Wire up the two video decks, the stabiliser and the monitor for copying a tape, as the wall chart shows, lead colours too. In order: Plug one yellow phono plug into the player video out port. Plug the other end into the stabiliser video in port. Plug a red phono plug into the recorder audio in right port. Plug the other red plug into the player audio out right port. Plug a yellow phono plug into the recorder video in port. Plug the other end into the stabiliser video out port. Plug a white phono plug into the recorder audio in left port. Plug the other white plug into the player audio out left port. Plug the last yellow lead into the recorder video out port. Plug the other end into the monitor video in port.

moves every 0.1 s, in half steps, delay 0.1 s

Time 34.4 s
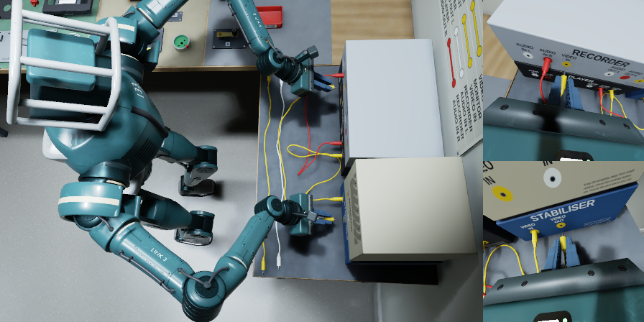C571 R532802305577564500499500400011e455725252 L535779398576564497495500400010e458712458

R513500499 L514500500
R510500499 L513498499
R510500499 L510500499
R510500499 L508500498
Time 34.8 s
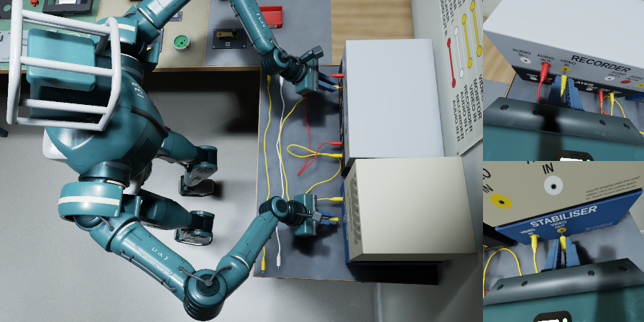C571 R534802304577564500500500400011e456726253 L538779398576564496495500400010e459712457

R510500499 L508500498
R507500500 L510500499
R507500500
hold
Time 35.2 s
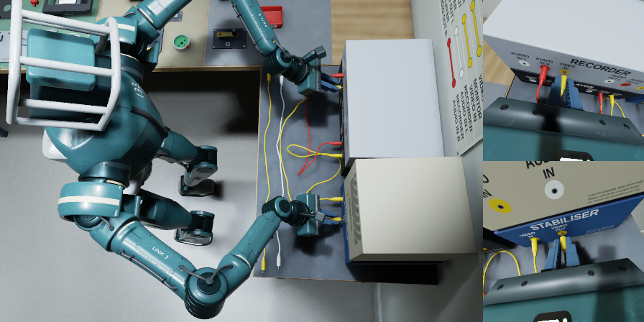C571 R536802304576564500500500400011e457726253 L540779398576564496495500400010e459712456

hold
hold
R512500501501500496500 L514500500499500497500
R522500500 L524502499499500494500
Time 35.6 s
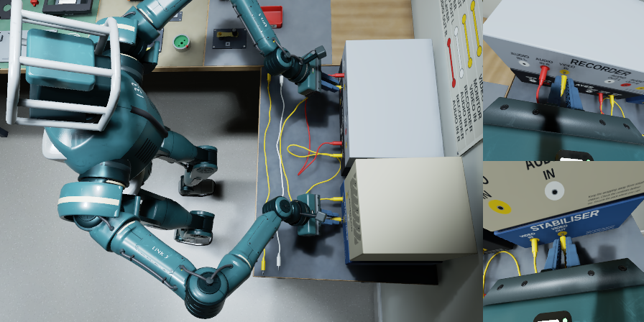C571 R536802304577564500500500400011e457726254 L540779398576564496495500400010e459712456

R526500501500500493500 L527502499499500494500
R529500500500500493500 L530500498498500492500
R526500501 L532500499
R524500499e506500509 L532500499
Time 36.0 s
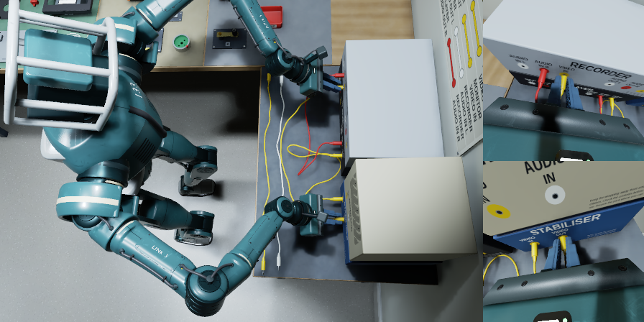C571 R538802304578562500500500400011e457728254 L542779398578563496495500400010e460714456

Re506498509
hold
R524500499
hold
R522500500 L520502499
R513500499501500498500 L510502499500500500500
